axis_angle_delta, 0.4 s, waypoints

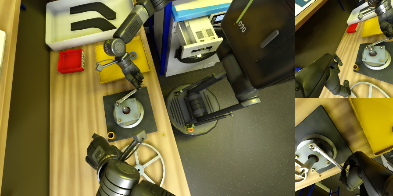R 426 -28 99, -35 87 -35, 0 -37 -93, 0, tips 18 39 106, 19 52 107, 7 45 63, -10 43 56, -22 42 51. L 565 200 213, 0 0 -100, -70 71 0, 32, tips 15 -14 108, 16 -79 109, 6 -43 74, -10 -40 66, -22 -39 60. Base. Camera 412 222 710, -2 -31 -95, -97 23 -6

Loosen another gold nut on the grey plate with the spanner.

right position: -1.6 -0.5 1.7; rotation: -0.63 -0.41 -0.66 0.2; thumb: 0.3 2.4 -1.8; index: 0.6 -2.3 -2.1; middle: 0.0 0.0 0.0; ring: 0.0 0.0 0.0; little: 0.0 0.0 0.0
left position: 0.0 0.0 0.0; rotation: -0.39 0.50 0.77 0.8; gripper: 3.2; thumb: 0.1 0.0 0.0; index: 0.0 0.0 0.0; middle: 0.0 0.0 0.0; ring: 0.0 0.0 0.0; little: 0.1 0.0 0.0
base: 0.0 0.1 0.0
